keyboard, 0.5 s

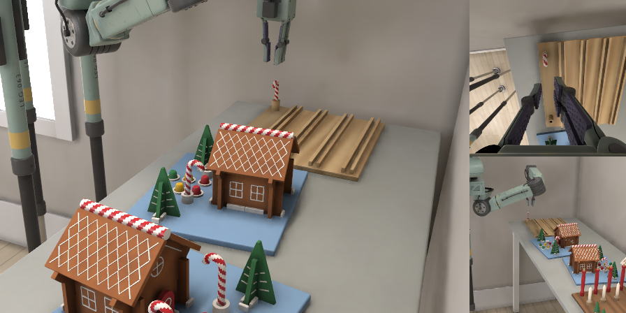R 108 300 1318, 1 100 2, 88 1 -47, 22. Base. Camera 474, 1 40 91, 100 -3 0

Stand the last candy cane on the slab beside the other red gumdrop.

> d14 f41 w40 q4
